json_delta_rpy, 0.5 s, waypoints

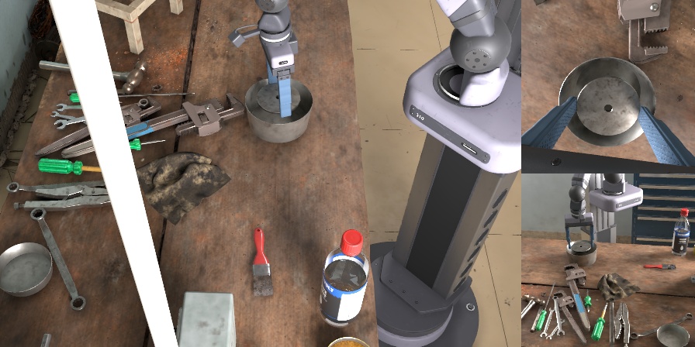R 238 -343 84, -6 4 -100, -50 -87 -1, 99. Camera 997 410 1104, -43 -46 -77, -73 68 0

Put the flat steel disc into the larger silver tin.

{"arm": {"position": {"x": 0.2, "y": 0.9, "z": -63.5}, "grip": 0.65}}
